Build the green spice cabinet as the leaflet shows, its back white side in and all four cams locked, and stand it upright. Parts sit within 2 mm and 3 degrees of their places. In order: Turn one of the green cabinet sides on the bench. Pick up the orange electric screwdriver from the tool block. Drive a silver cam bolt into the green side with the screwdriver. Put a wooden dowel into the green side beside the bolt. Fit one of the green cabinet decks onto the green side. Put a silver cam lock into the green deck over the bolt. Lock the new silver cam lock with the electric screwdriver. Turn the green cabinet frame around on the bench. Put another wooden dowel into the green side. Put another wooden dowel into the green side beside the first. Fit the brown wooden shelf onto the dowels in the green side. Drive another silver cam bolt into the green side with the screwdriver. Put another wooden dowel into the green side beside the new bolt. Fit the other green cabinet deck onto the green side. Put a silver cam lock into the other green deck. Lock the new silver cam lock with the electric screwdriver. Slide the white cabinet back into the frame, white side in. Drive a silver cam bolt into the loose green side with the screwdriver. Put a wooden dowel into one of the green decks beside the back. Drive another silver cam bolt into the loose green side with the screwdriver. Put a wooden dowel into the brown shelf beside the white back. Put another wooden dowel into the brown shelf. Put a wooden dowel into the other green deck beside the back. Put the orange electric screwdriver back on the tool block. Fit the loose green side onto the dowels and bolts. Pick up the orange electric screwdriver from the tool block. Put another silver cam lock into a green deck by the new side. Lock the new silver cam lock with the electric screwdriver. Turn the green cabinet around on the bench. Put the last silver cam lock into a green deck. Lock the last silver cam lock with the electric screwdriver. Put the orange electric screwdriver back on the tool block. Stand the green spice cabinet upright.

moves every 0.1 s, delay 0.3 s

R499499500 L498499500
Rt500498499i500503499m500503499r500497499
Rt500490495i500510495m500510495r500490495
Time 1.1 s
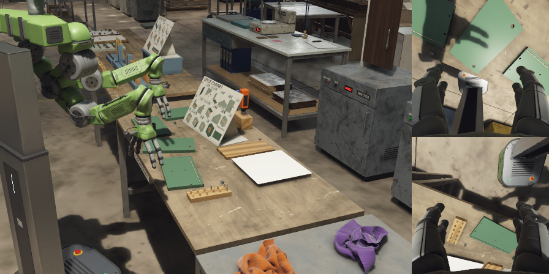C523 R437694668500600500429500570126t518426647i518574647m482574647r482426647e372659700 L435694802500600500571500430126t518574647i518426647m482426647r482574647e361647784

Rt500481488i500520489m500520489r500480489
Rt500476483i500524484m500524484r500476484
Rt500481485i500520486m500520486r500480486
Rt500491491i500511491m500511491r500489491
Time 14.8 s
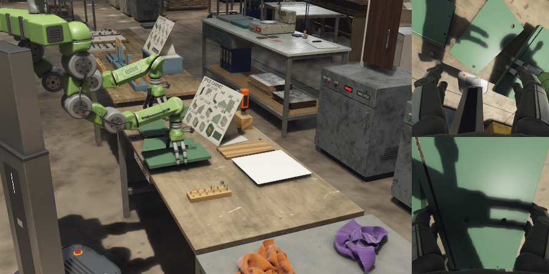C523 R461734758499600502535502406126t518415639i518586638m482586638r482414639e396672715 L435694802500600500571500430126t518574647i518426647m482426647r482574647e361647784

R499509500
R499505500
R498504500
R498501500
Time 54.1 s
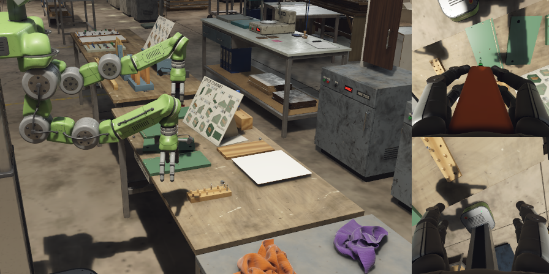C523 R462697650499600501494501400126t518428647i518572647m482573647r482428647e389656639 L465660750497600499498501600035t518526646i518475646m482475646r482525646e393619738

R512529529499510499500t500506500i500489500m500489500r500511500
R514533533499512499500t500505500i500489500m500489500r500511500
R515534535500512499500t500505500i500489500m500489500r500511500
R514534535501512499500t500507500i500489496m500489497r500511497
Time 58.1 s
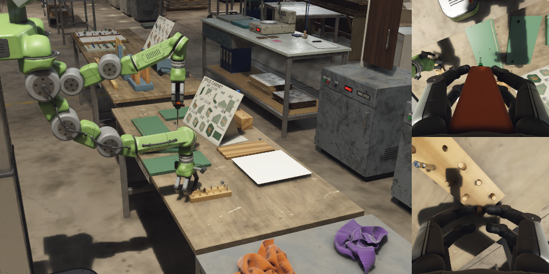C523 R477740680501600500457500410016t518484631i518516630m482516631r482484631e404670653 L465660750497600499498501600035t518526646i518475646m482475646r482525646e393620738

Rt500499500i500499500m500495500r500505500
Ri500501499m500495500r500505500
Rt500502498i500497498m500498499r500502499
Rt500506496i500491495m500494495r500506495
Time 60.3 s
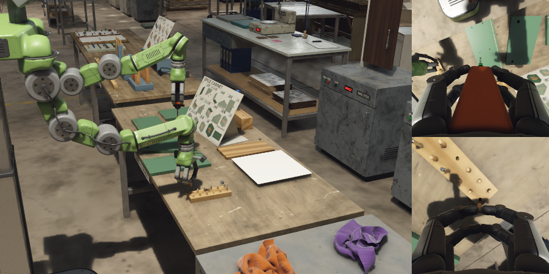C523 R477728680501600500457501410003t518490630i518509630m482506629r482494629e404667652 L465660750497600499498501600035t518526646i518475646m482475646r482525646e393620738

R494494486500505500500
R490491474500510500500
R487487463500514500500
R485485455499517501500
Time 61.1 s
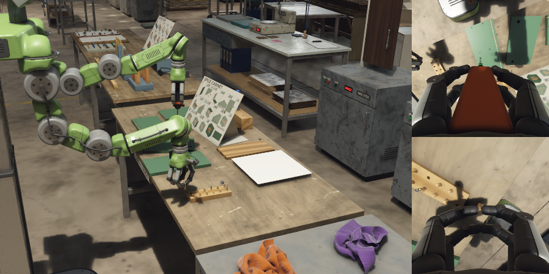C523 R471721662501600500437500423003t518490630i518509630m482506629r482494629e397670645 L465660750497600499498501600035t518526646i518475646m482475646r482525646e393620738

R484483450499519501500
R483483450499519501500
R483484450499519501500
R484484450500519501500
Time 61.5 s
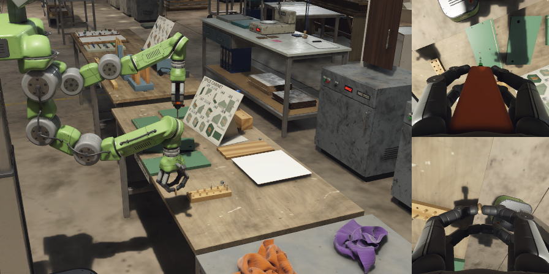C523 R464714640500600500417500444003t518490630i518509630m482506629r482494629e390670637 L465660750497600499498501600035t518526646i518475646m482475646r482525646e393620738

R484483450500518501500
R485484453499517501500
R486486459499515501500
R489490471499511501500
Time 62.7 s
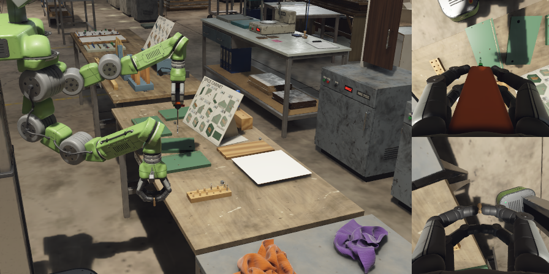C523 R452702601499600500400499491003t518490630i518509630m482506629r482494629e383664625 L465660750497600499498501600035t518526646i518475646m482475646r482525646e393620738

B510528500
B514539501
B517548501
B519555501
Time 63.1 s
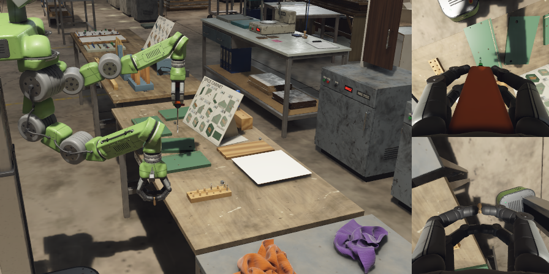C523 R452702605499600500400499491003t518490630i518509630m482506629r482494629e383664629 L465660753497600500498500600035t518526646i518475646m482475646r482525646e393620742

B520558501
Ri500485490 B521559500
B521558500
B520555500
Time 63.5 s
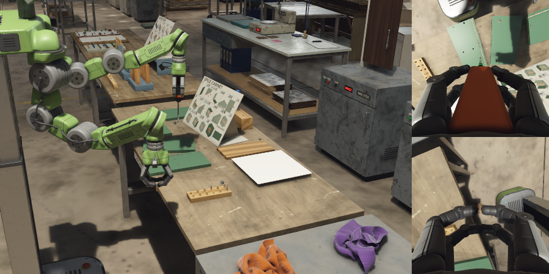C523 R452702630499600500400499491003t518490630i518509630m482506629r482494629e383664650 L464660779497600499498501600035t518526646i518475646m482475646r482525646e393620764

R499500499 B517549501
B514542501
B511532501
B508521500
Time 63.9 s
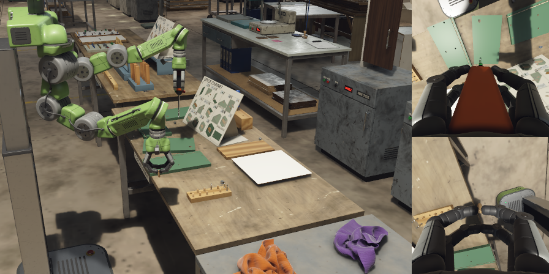C523 R451702657499600500400499491003t518490630i518509630m482506629r482494629e382664677 L464660805497600499498501600035t518526646i518475646m482475646r482525646e392620790

B504510500
hold
hold
hold
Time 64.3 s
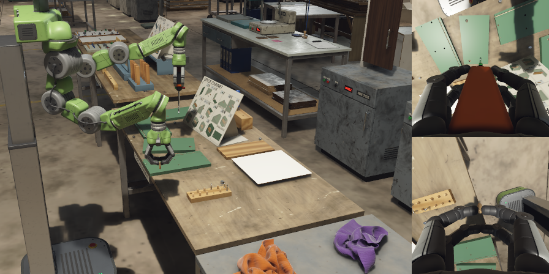C523 R450701671499600499400499491003t518490630i518509630m482506629r482494629e382664693 L463660820497600499498501600035t518526646i518475646m482475646r482525646e391620806

hold
hold
hold
hold
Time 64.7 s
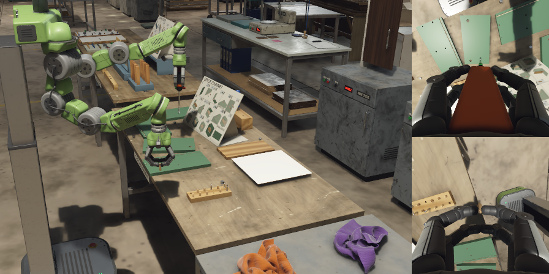C523 R451702669499600500400499491003t518490630i518509630m482506629r482494629e382664693 L463660817497600500498500600035t518526646i518475646m482475646r482525646e391620806

hold
hold
hold
hold
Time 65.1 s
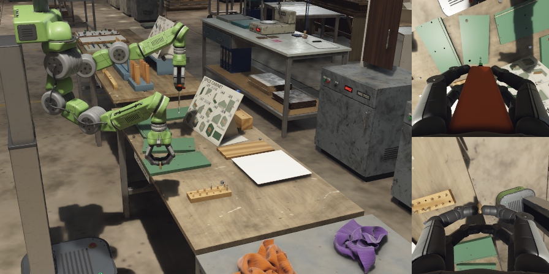C523 R451702670499600500400499491003t518490630i518509630m482506629r482494629e382664694 L463660819497600499498501600035t518526646i518475646m482475646r482525646e391620807

R498499500
hold
hold
hold
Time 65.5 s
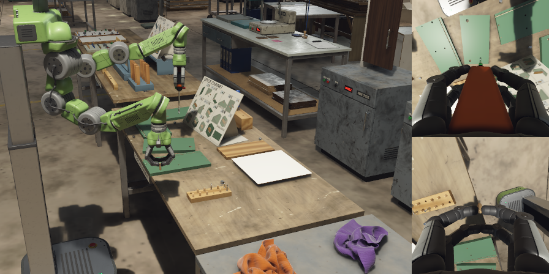C523 R451702670499600500400499491003t518490630i518509630m482506629r482494629e382664694 L463660818497600500498500600035t518526646i518475646m482475646r482525646e391620807

hold
L496500494500502500500
L493503488500503500500
L488508477500506500500
L485511467500509499500
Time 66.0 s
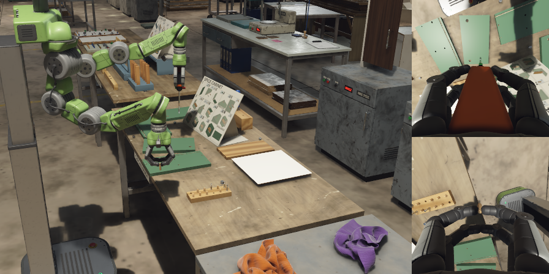C523 R451702670499600500400499491003t518490630i518509630m482506629r482494629e382664694 L463660818497600499498501600035t518526646i518475646m482475646r482525646e391620807

L482514460500511499500
L481515456500513500500
Rt500508496i500484489 L480516454499513500500e483514479
R499499500 L481516455499513500500e483513480
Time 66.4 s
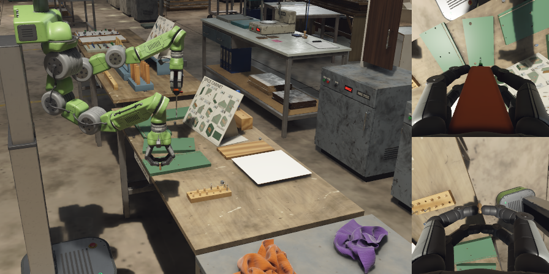C523 R451702670499600500400499491003t518490630i518509630m482506629r482494629e382664694 L459664809498600500507500600035t518526646i518475646m482475646r482525646e387625801

L481517455500513500500e484514481
L481517455500513500500e484512481
L481516455499513500500e484509482
L480516454499513500500e486510483
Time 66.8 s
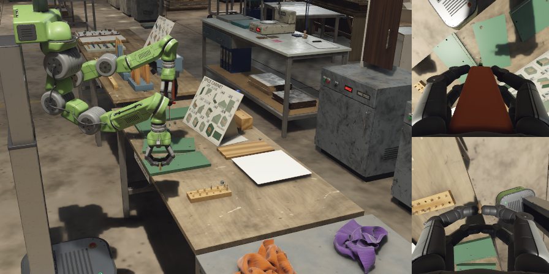C523 R451702669499600500400499491003t518490631i518509630m482506629r482494629e382664693 L451671789499600500526500597035t518526646i518475646m482475646r482525646e378632792

L480516455499512499500e487512483
Re501500500 L481516455499512499500e489514483
L481516455500513500500
L481516455500513500500
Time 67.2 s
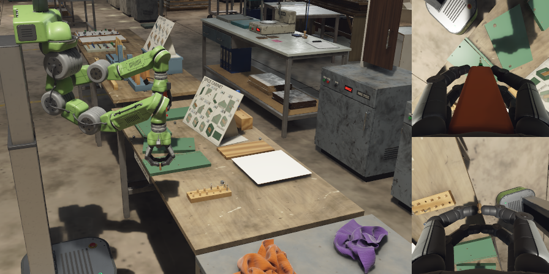C523 R451702669499600500400499491003t518490631i518508630m482506629r482494629e382664693 L443680768499600500545500589035t518526646i518475646m482475646r482525646e371637784

L482515459499512499500
L484513464499510499500
L488509475499507500500
L492504485499504500500
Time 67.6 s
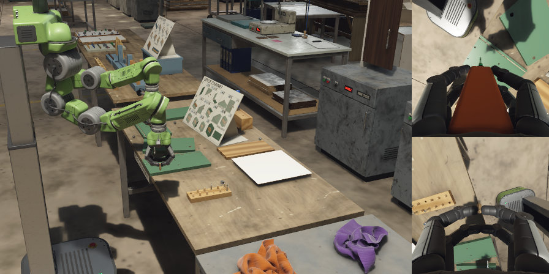C523 R451702669499600500400499491003t518490631i518508630m482506629r482494629e382664693 L436688748500600501561500579035t518526646i518475646m482475646r482525646e366643776

L496501494499502500500
L498499500
hold
hold
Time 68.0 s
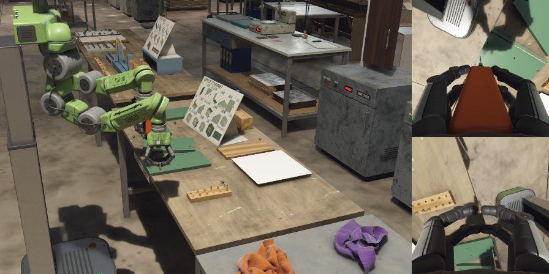C523 R451702669499600500400499491003t518490631i518508630m482506629r482494629e382664694 L431692736500600500570500571035t518526646i518475646m482475646r482525646e364647771

hold
hold
hold
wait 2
R498498502
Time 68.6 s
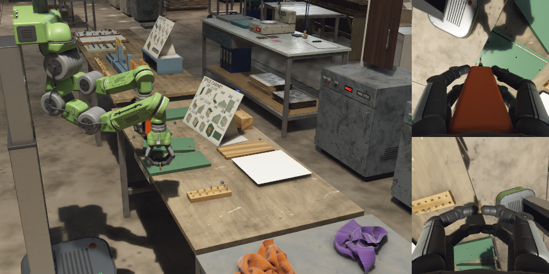C523 R451702669499600500400499491003t518490631i518508630m482506629r482494629e382664694 L430692735500600499570500571035t518526646i518475646m482475646r482525646e364647771

hold
R499499501
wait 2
L499502501
L499506501500500499500
L499509502
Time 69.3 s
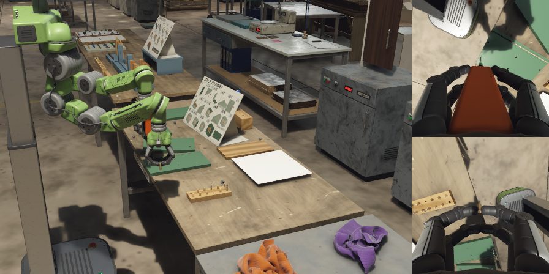C523 R451702670499600500400499491003t518490631i518508630m482506629r482494629e382664694 L430692735500600499570500571035t518526646i518475646m482475646r482525646e364647771

L499510502
L499509502
L499507501500500499500
hold
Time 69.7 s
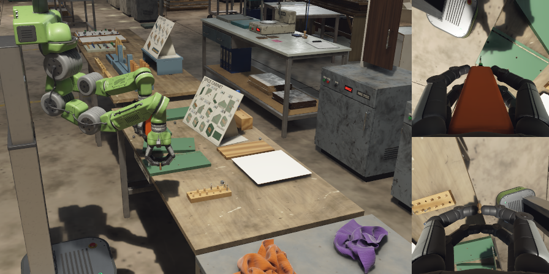C523 R451702670499600500400499491003t518490631i518508630m482506629r482494629e382664694 L431695736501600499570500571035t518526646i518475646m482475646r482525646e363649772

hold
hold
hold
hold
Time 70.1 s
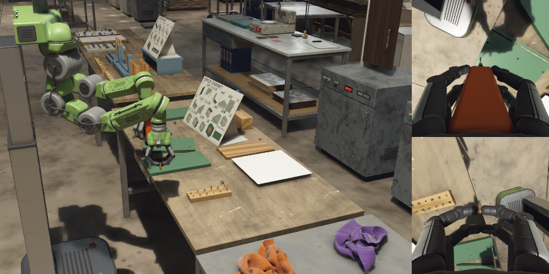C523 R451702670499600500400499491003t518490631i518508630m482506629r482494629e382664694 L431699736501600500570499571035t518526646i518475646m482475646r482525646e363651772

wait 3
L498499501
L498501501
L498501500
L499501500
L499500501
hold
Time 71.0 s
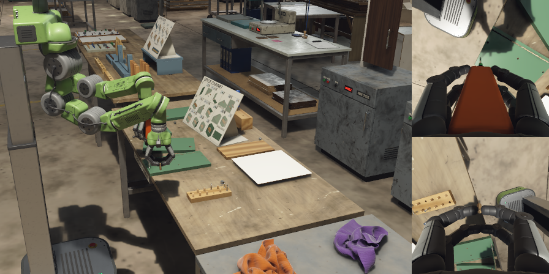C523 R451702670499600500400499491003t518490631i518508630m482506629r482494629e382664694 L431700736501600500570499571035t518526646i518475646m482475646r482525646e363651772

hold
hold
L499500500
L499502500
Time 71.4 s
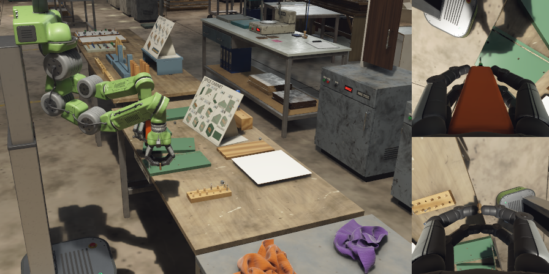C523 R451702670499600500400499491003t518490631i518508630m482506629r482494629e382664694 L431700736501600499570499571035t518526646i518475646m482475646r482525646e363652772

L498503501
L498504501
hold
hold
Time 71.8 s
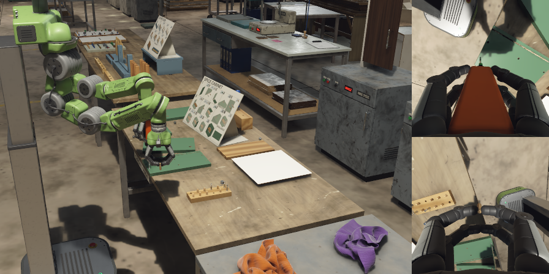C523 R451702670499600500400499491003t518490631i518508630m482506629r482494629e382664694 L431700736502600499570499571035t518526646i518475646m482475646r482525646e363652772

hold
hold
hold
hold
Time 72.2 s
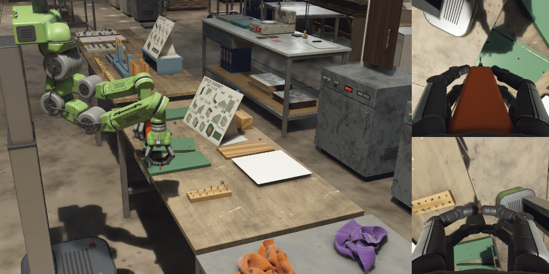C523 R451702670499600500400499491003t518490631i518508630m482506629r482494629e382664694 L431700736502600499570499571035t518526646i518475646m482475646r482526646e363652772

hold
Rt500509494i500485490
L498504501
hold
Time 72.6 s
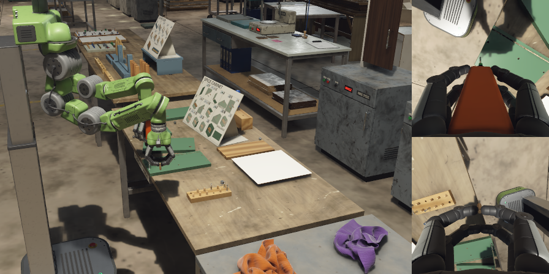C523 R451702670499600500400499491003t518490631i518508630m482506629r482494629e382664694 L431700736502600499570499571035t518526646i518475646m482475646r482526646e363652772

hold
hold
hold
hold
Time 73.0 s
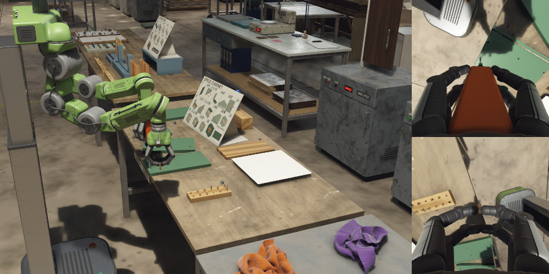C523 R451702670499600500400499491003t518490631i518508630m482506629r482494629e382664694 L431701736502600500570499571035t518526646i518475646m482475646r482526646e363652772

L498504501
hold
hold
hold
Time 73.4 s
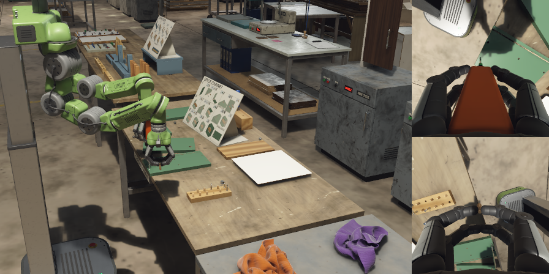C523 R451702670499600500400499491003t518490631i518508630m482506629r482494629e382664694 L431701736502600500570499571035t518526646i518475646m482475646r482526646e363652772

hold
L498505501
hold
L498504501
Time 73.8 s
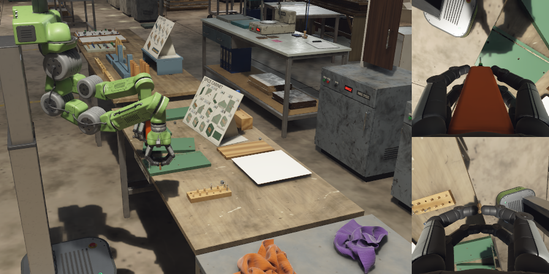C523 R451702670499600500400499491003t518490631i518508630m482506629r482494629e382664694 L431701736502600500570499571035t518526646i518475646m482475646r482526646e363652772

hold
hold
hold
L498505501
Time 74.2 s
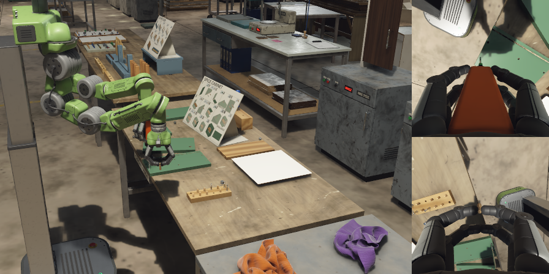C523 R451702670499600500400499491003t518490631i518508630m482506629r482494629e382664694 L431701736502600500570499571035t518526646i518475646m482475646r482526646e363652772

L498507501
L498509501
hold
L498510501
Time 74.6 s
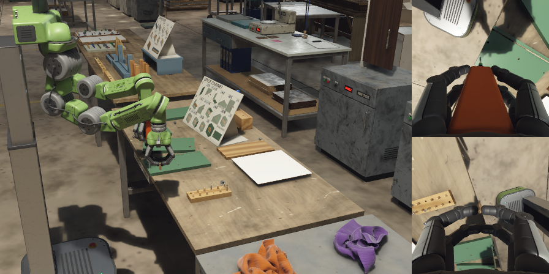C523 R451702670499600500400499491003t518490631i518508630m482506629r482494629e382664694 L431701736502600500570499571035t518526646i518475646m482475646r482526646e363652772

hold
L498510501t500469485i500543477m500543477r500457477
hold
hold
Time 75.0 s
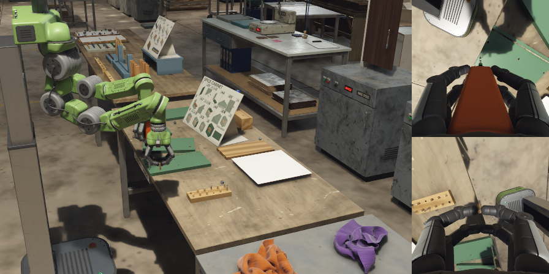C523 R450702670499600500400499491003t518490631i518508630m482506629r482494629e382664694 L431701736502600500570499572035t518525646i518475646m482475646r482526646e363652772

hold
L498509502
hold
hold
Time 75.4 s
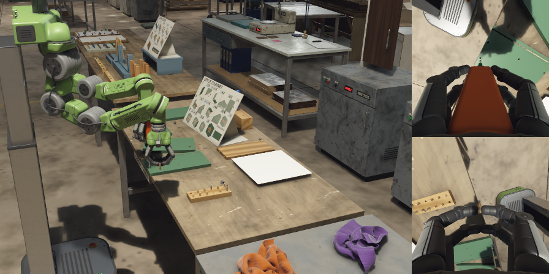C523 R451702670499600500400499491003t518490631i518508630m482506629r482494629e382664694 L431701736502600500570499572035t519525645i518474646m482475646r482526646e363652772

L498509501
hold
L498510501
hold
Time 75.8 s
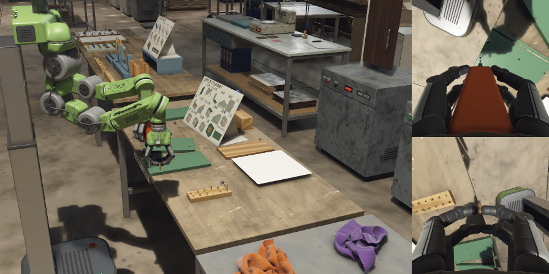C523 R451702670499600500400499491003t518490631i518508630m482506629r482494629e382664694 L431702736502600500570499572035t519525645i518474646m482475646r482526646e363653772

L498510501
L498511501
hold
hold
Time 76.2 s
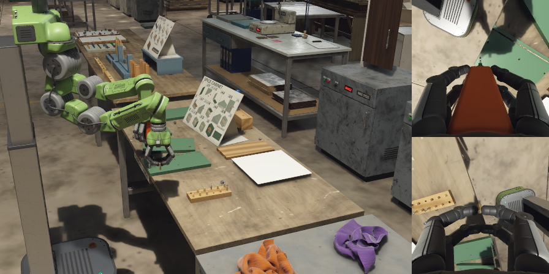C523 R450702670499600500400499491003t518490631i518508630m482506629r482494629e382664694 L431702736502600500570499572035t519525645i518474646m482475646r482526646e363653772

hold
hold
L497511502
hold
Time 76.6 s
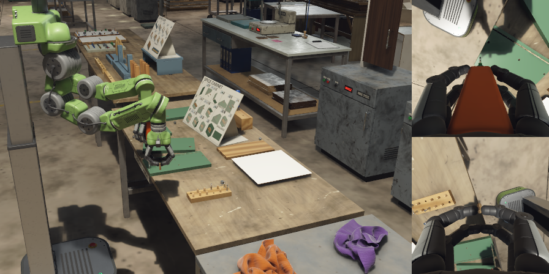C523 R450702670499600500400499491003t518490631i518508630m482506629r482494629e382664694 L431702736502600500569499572035t519525645i518474646m482475646r482526646e363653772

hold
hold
L498511501
hold
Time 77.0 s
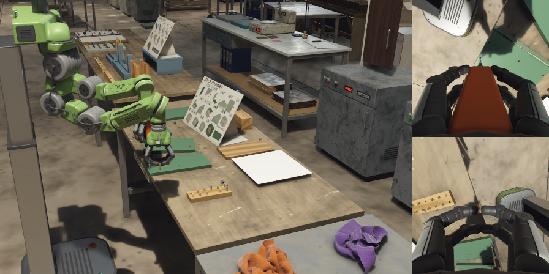C523 R451702670499600500400499491003t518490631i518508630m482506629r482494629e382664694 L431702736502600500569499572035t519525645i518474646m482475646r482526646e363653772

hold
hold
L497507502
L497501502500503501500
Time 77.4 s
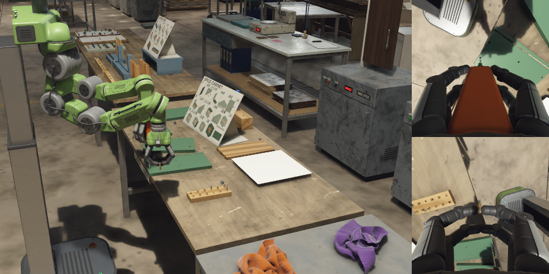C523 R450702670499600500400499491003t518490631i518508630m482506629r482494629e382664694 L431702736502600500569499572035t519525645i518474646m482475646r482526646e363653772

L498491501
L498480501499502501500
L498475501
L497477501
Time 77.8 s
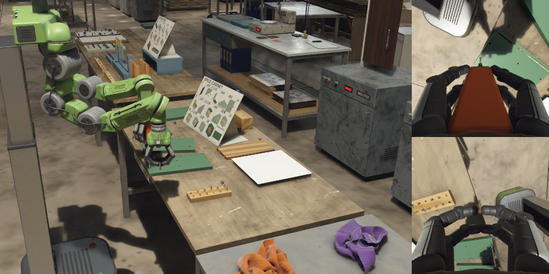C523 R451702670499600500400499491003t518490631i518508630m482506629r482494629e382664693 L431702736501600500570499571035t519525645i518474646m482475646r482526646e363653772

L498486500
hold
hold
hold
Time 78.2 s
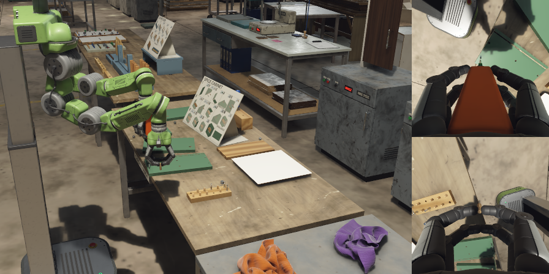C523 R451702670499600500400499491003t518490631i518508630m482506629r482494629e382664694 L431694736501600499571500570035t519525645i518474646m482475646r482526646e363648772

L498499501
hold
hold
hold
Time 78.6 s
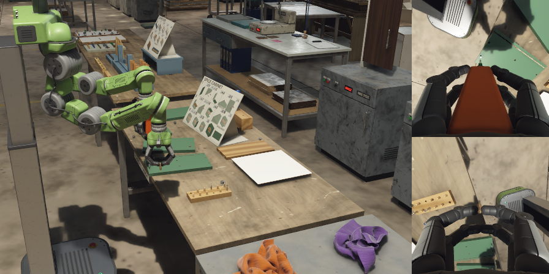C523 R451702670499600500400499491003t518490631i518508630m482506629r482494629e382664694 L431693736500600499571500570035t519525645i518474646m482475646r482526646e364648772

hold
hold
R497501506 L501496507500499500500
R494503513500499500500 L503493515500497500500
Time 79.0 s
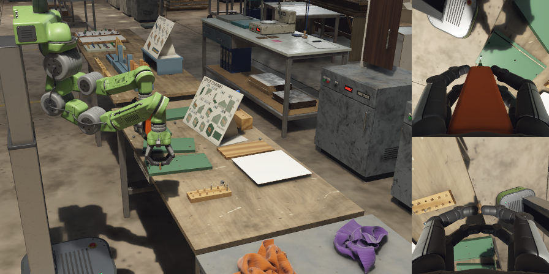C523 R451702670499600500400499491003t518490631i518508630m482506629r482494629e382664694 L431693736500600499571500570035t519525645i518474646m482475646r482526646e364648772

R491507525e488503509 L507489527500494499500
R488510535500498500500e482501513 L511485537500492500500e502497507
R486512543500498500500 L514481545500491500500
R485515547500498500500 L516481549500490500500
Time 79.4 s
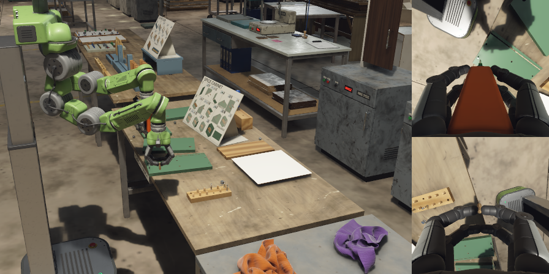C523 R450703673499600500401499490003t518490631i518508630m482506629r482494629e381665695 L432692740500600499569500572035t519525645i518474646m482475646r482526646e364647773

R484516548501497499500 L517480549501489500500e510479518
R484515548501497500500 L517480549501489500500e511478518
R484515547501497500500e484506507 L516480549501489500500e507490510
R484515548501497500500 L515481549501489500500e515486519
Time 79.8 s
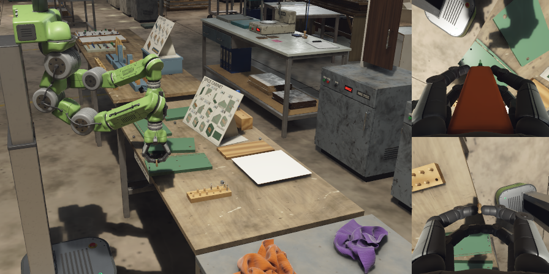C523 R444709693499600499401499487003t518490631i518508630m482506629r482494629e372668701 L439684760501600499558501582035t519525645i518474646m482475646r482526646e367644780

R484514548501498500500 L516480549500489500500e515479520
R484515548501498500500 L516480550500489500500
R485515548501497500500 L515481546501490500500
R485515548501497500500 L513483541501491499500
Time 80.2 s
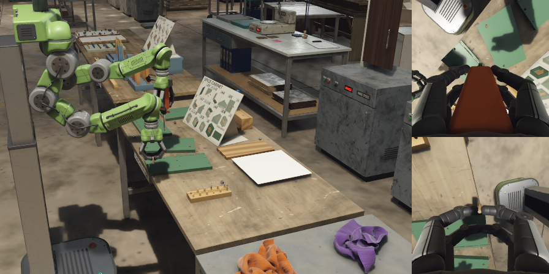C523 R438716714500600499402499482003t518490631i518508630m482506629r482494629e364671704 L447676782500600500543500590035t519525645i518474646m482475646r482526646e372637788

R485515548501497500500 L508487529501494499500
R485514547 L504491517501496500500
R485513543501498499500 L501495507
R487512537501498499500
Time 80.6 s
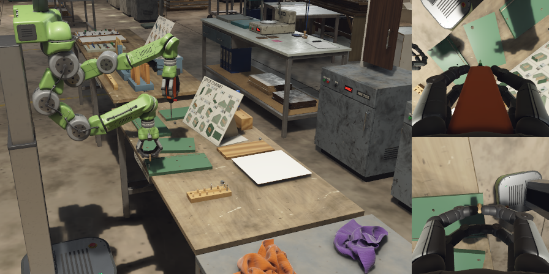C523 R431724735499600499402499478003t518490631i518508630m482506629r482494629e362676705 L454669801500600500529500596035t519525645i518474646m482475646r482526646e379629797

R491508527501498500500 L498498499500500499500
R495504517
hold
R499500502 L499498500
